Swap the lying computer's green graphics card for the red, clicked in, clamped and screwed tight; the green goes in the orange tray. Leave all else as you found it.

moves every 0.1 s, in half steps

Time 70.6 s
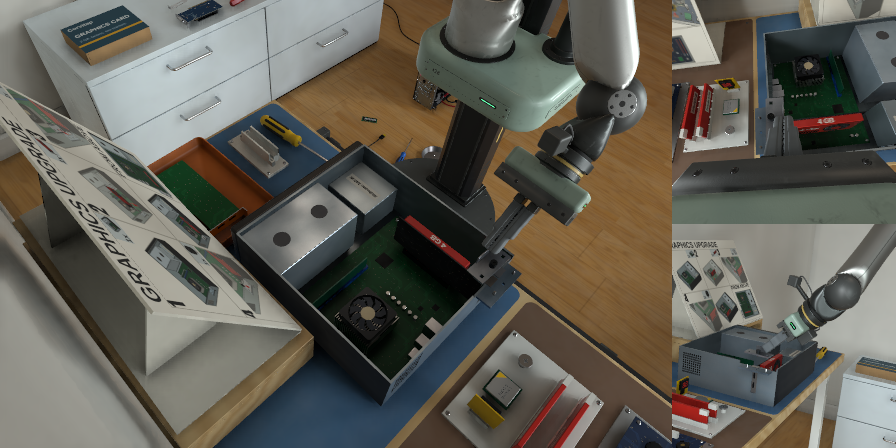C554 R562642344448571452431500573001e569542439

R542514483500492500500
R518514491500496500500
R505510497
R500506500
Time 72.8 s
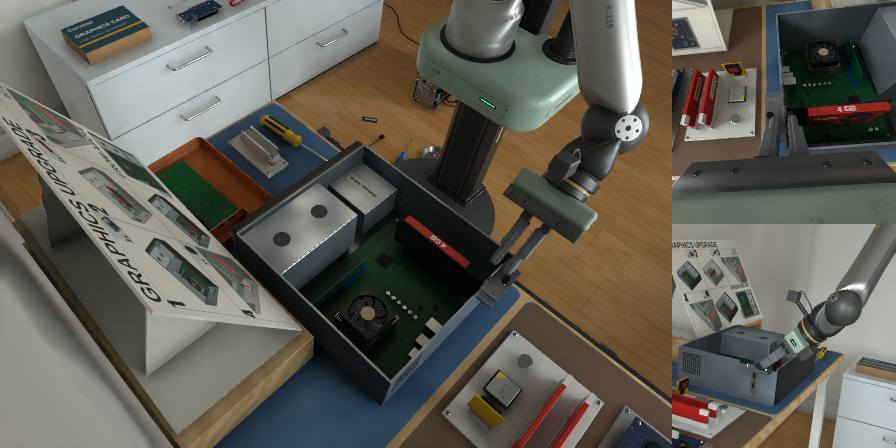C554 R565649342450570450430500571011e570546433

hold
R500496500
R502492501
R505488504
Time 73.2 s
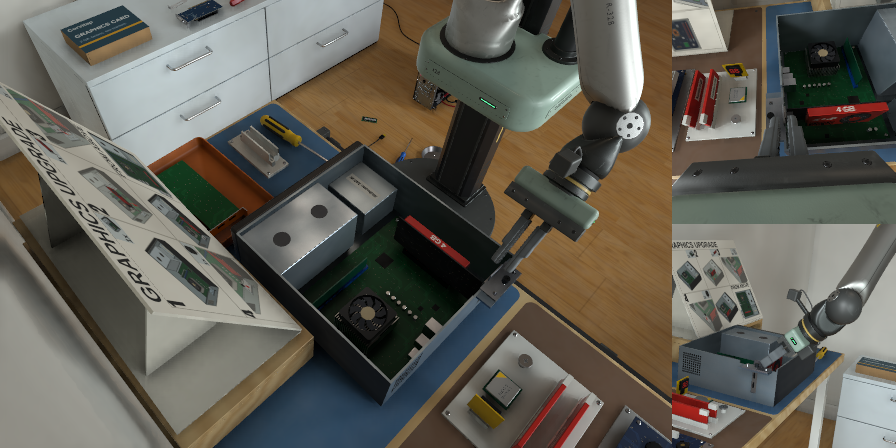C554 R566648342450570450430500571010e570546433

R506482505501502498500
R505480504502512491500
R503480503502524481500
R500488497504538473500
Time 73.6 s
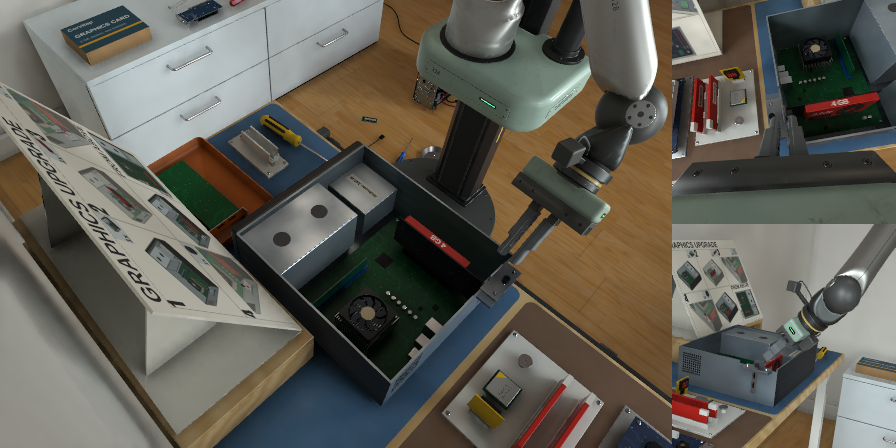C554 R566644343451576458440505580010e570544435

R498496493506552464500
R498504490507562457500
R498506490507566454500
R497506487508568452506e456544469
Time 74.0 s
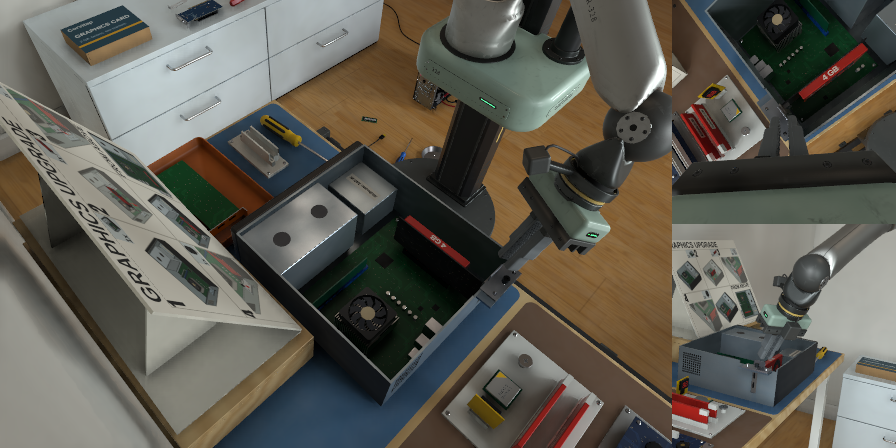C554 R566644341465592483486513598010e565550430

R500506484507568451500
R500504484507564454500
R503500487506554461500
R503500490504542470500
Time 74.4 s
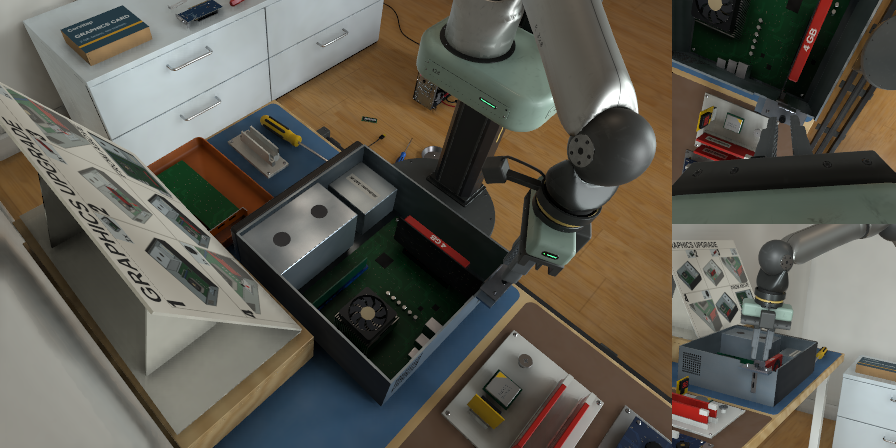C554 R566645338492600498534504594016e556559424

R501502493502528478500
R501502496502516488500
R500500497501506496500
hold
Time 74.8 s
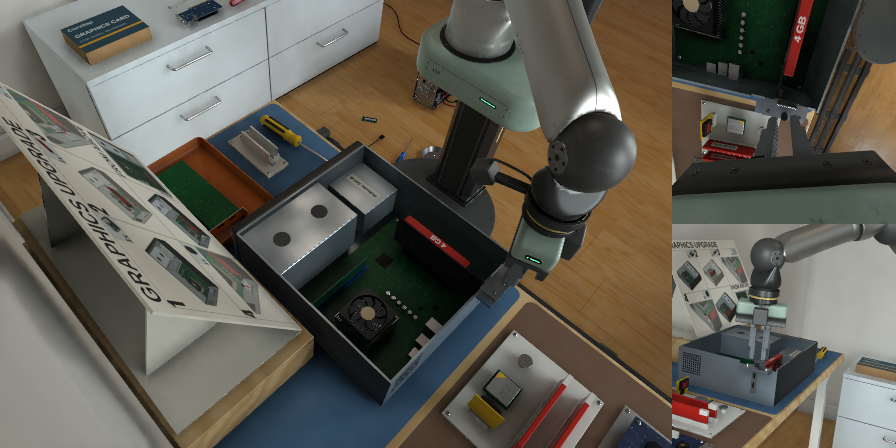C554 R567645337500600500544500590016e554562423

R499500502500500500500
hold
R500506500
R500514500
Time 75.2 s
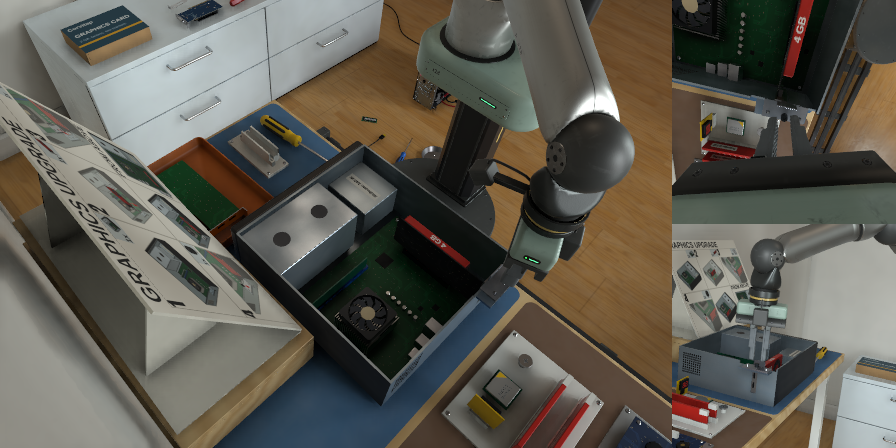C554 R567645337500600500544500590016e554562423

R500518500
R499518502
R499516502
R498508499
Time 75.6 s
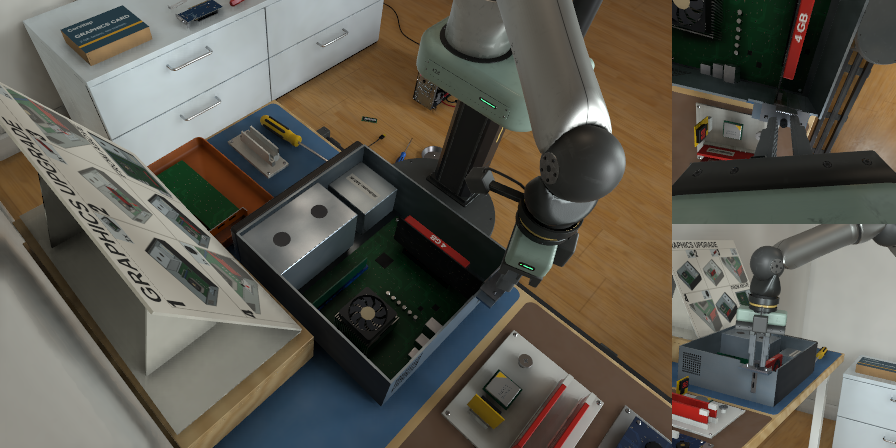C554 R566649337500600500544500590016e553563422

R500504497500500500484
hold
R500500500
hold
R500500500500526500500
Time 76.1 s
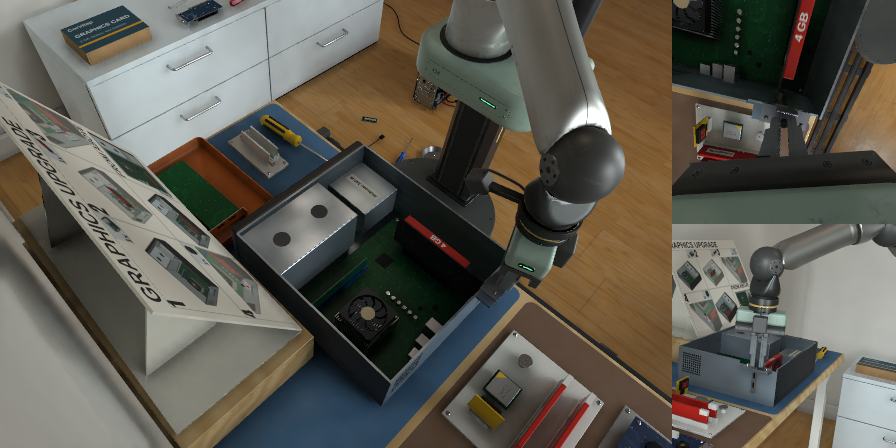C554 R567649337500600500544500590009e553563422

R500502500500574500500
R500502500500606500500
R500502500500614500500
R500502500500616500500
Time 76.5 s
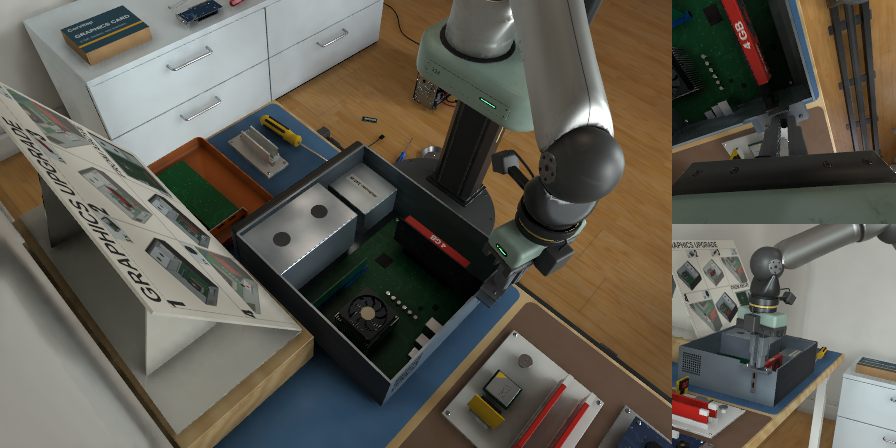C554 R567649337500600500592500540009e558561422

R500502500500616500500e525492498
R500502500500616500500
R500502500500616500500
R500502500500616500500
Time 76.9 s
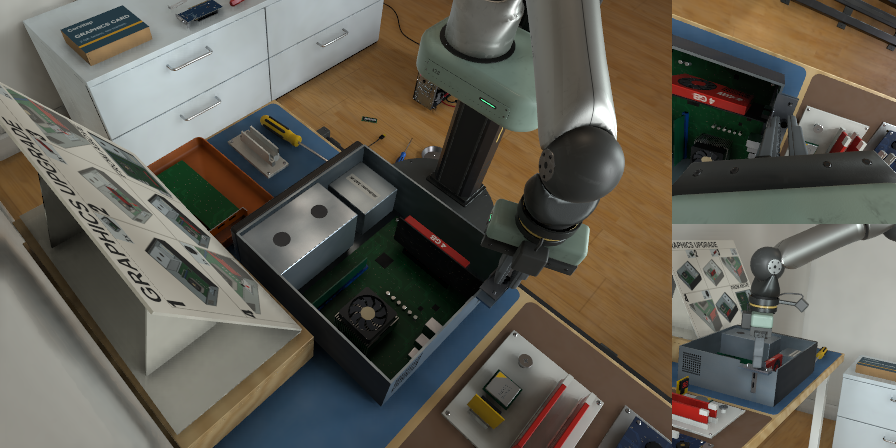C554 R567649337500600500589500454009e565559422

R500502500500616500500
R500502500500616500500
R500502500500616500500
R500502500500616500500
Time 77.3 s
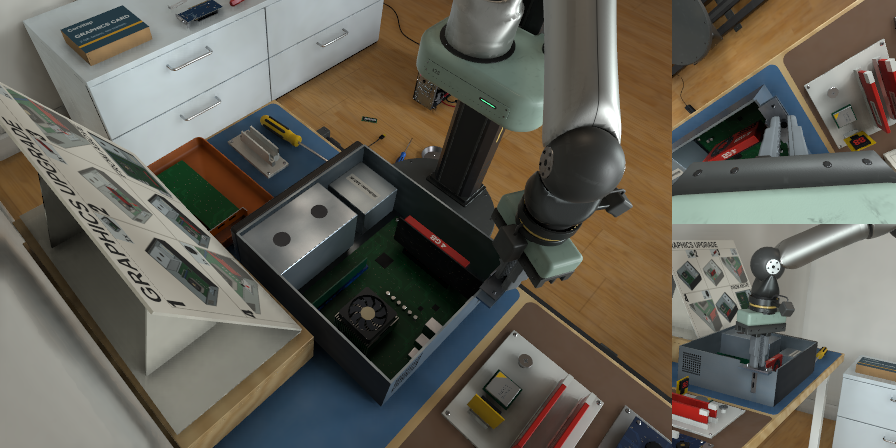C554 R567649337500600500520500402009e572557421

R500502500500616500500
R500502500500616500500
R500502500500616500500e522500495
R500502500500600500500
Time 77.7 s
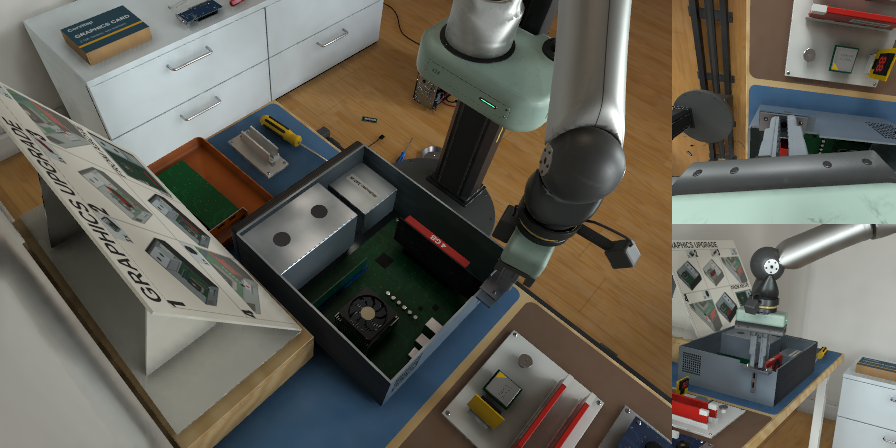C554 R567650337500600500437500423009e578557420

R500502500500572500500
R500502500500542500510
R500502500500516500507
hold
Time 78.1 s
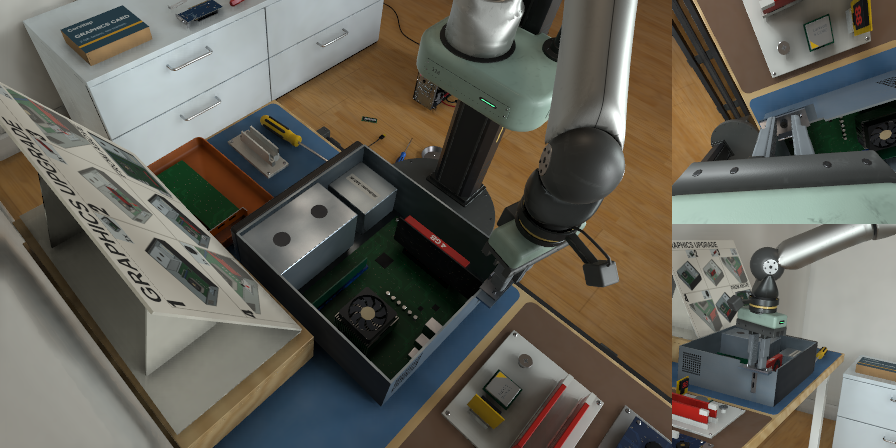C554 R566650337500600500413500450018e581557420

hold
R500490500500474500500
R500476500500432500500
R498474499500402500500
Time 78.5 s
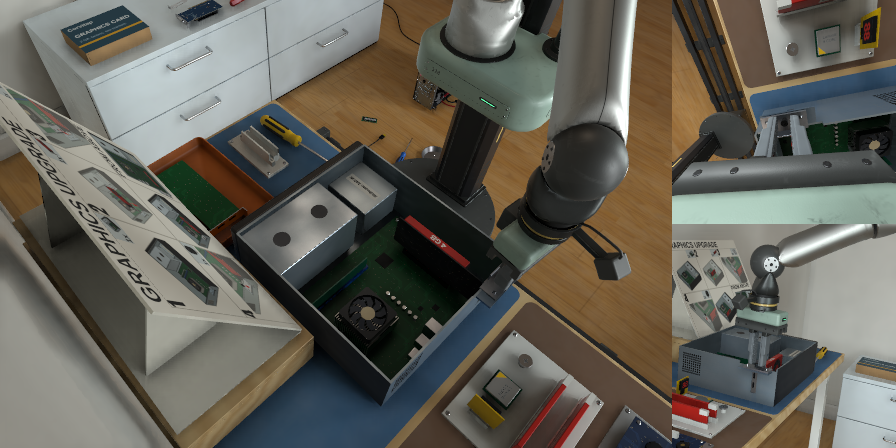C554 R567647337500600500428500431016e579556421

R500486500500392500500
R500496500500392500500
R500500500500392500500
R498500499500390500500
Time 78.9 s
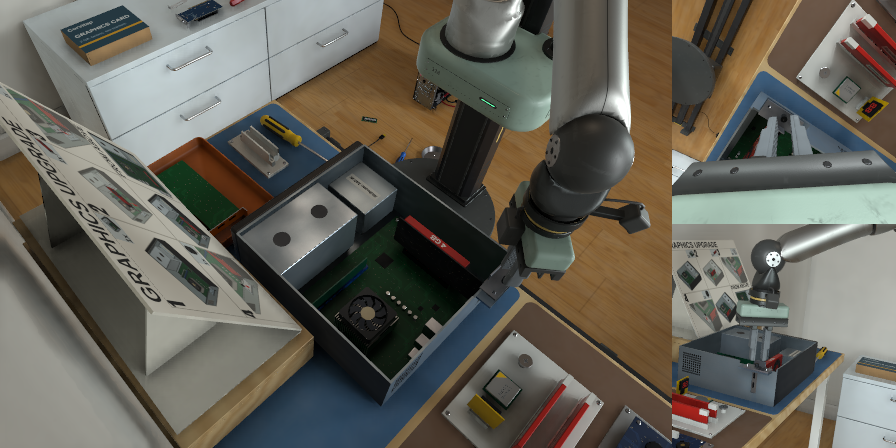C554 R567646337500600500502500400016e573556422

R500500500500390500500
R500500500500392500500
R500502500500392500500
R500500500500392500500
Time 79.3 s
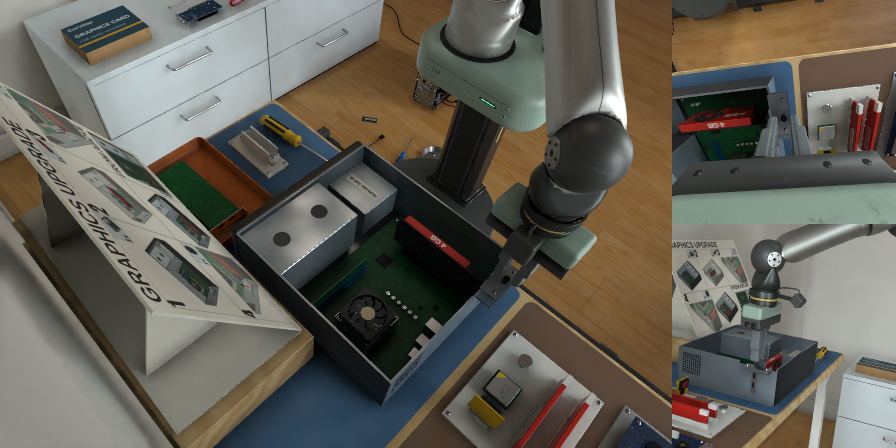C554 R566646337500600499575500434016e567557423

R500500500502392501500
R500500500502392501500e467512502
R500500500500392500500
R499500502500392500500
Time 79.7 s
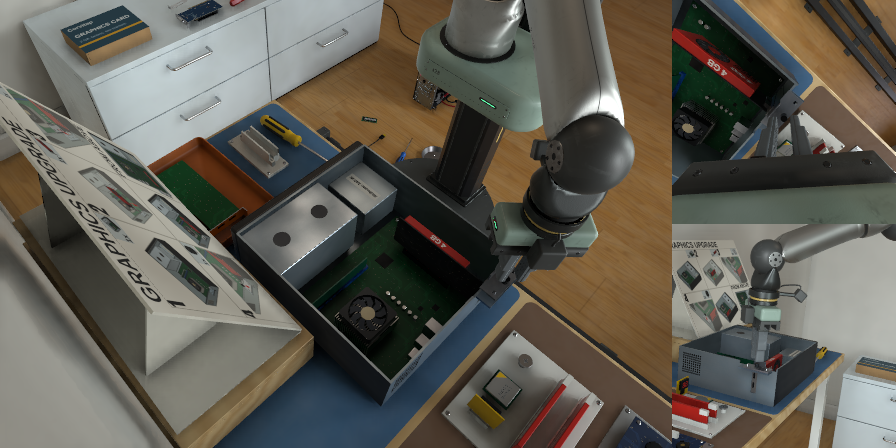C554 R567646337500600500600500501016e561559423

R502502501500392500500
R500510500500392500500
R498522499500392500500
R500524500500418500500
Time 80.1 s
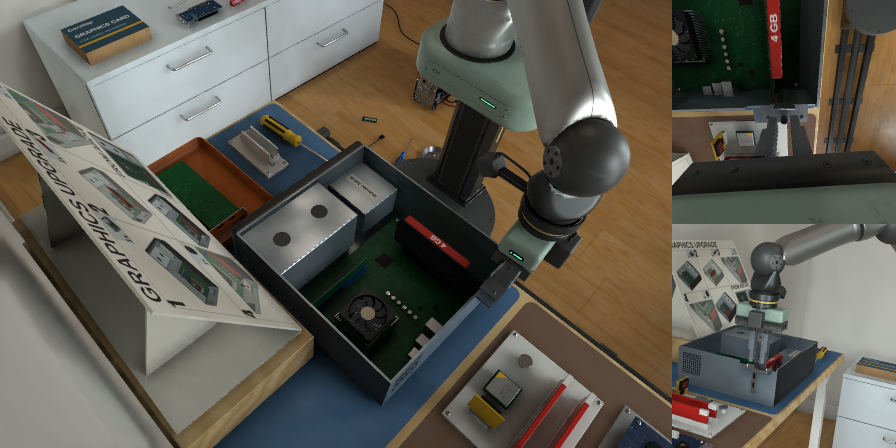C554 R566647337500600500567500574016e555562423

R500512500500462500500
R500502500500490500500
hold
hold
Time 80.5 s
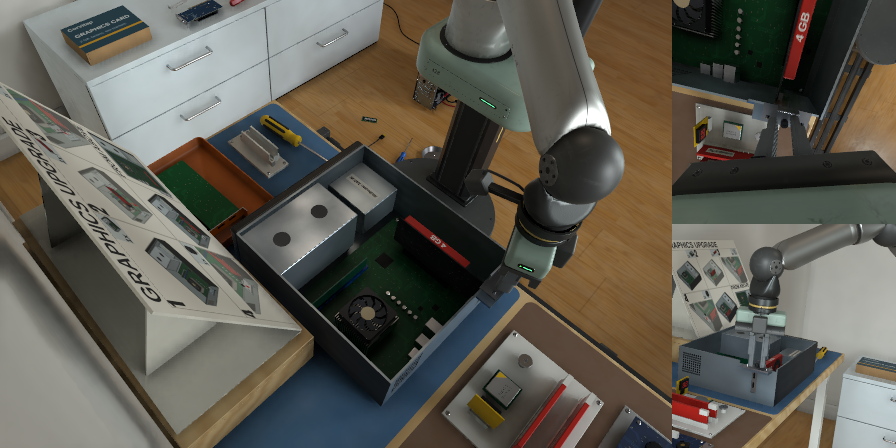C554 R566650337500600500544500590016e554563422

R500500500500502500484
hold
R500500500500500500500
hold
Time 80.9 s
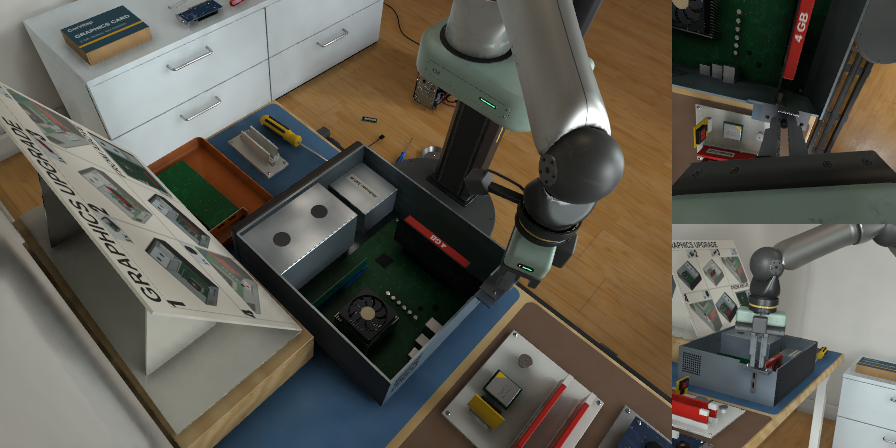C554 R566650337500600500544500590009e554563422

R500500500500526500500
R500500500500574500500
R500502500500606500500
R500502500500616500500
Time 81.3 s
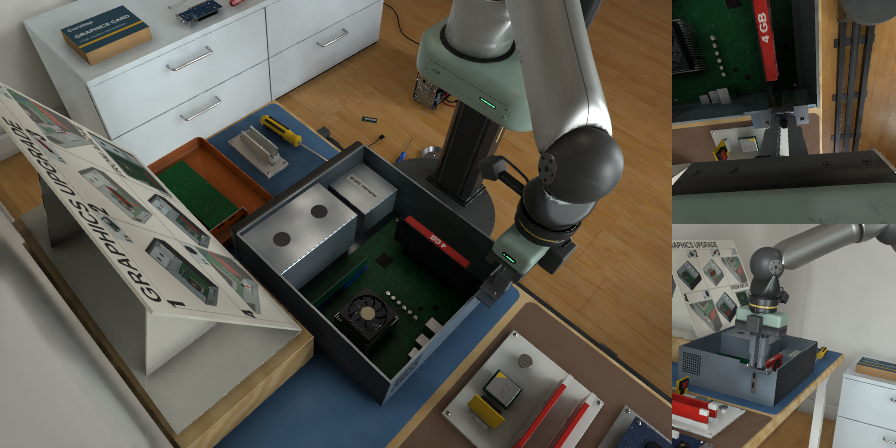C554 R566650337500600500581500559009e557561422

R500502500500616500500
R500502500500614500500e525492498
R498502499500616500500
R498502499500616500500
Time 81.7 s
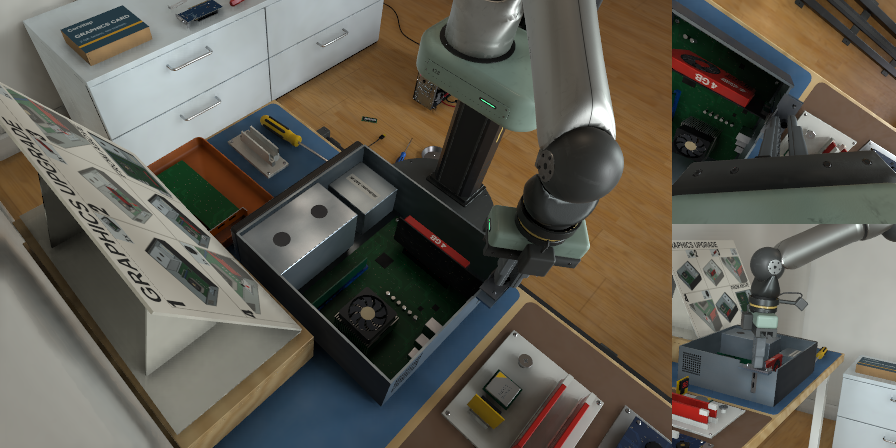C554 R567650337500600500597500475009e563559422

R498502499502616501500
R498502499502616501500
R498502499500616500500
R498502499500616500500
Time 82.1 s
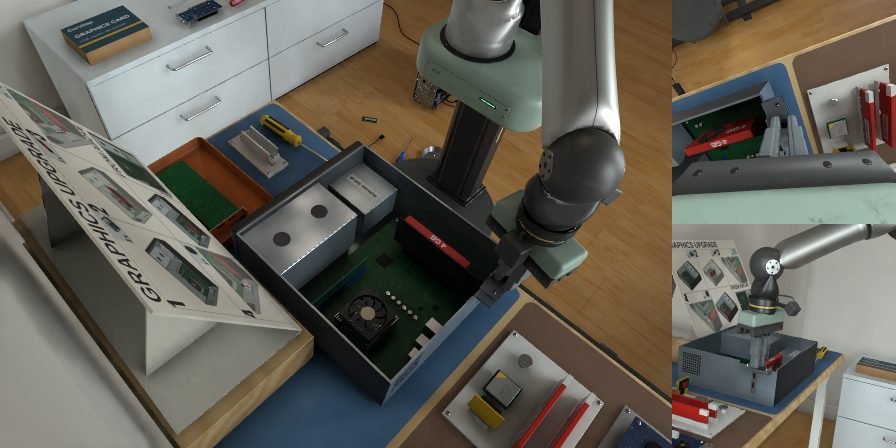C554 R567650337500600500541500409009e570558421

R498502499500616500500
R498502499499616502500
R498502499499616502500
R497502500500616500500e524500496
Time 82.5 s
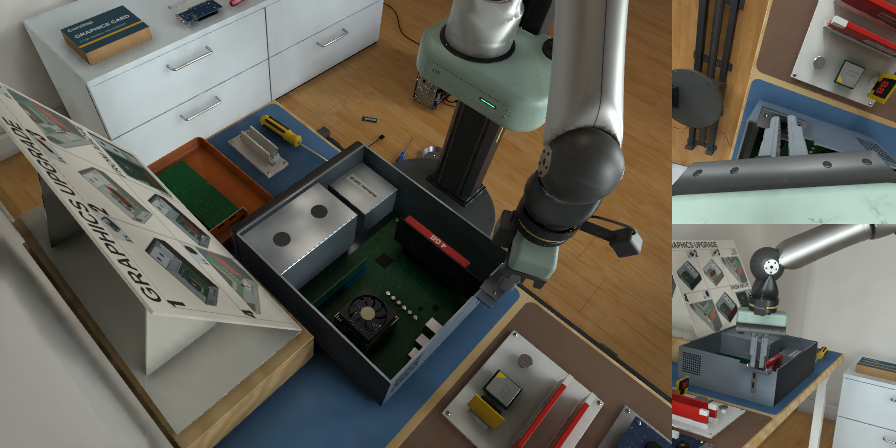C554 R567650337500600500455500411009e577557420

R499502502500600500500
R499500502502572501500
R499500502502542501510
R499500502500516500507
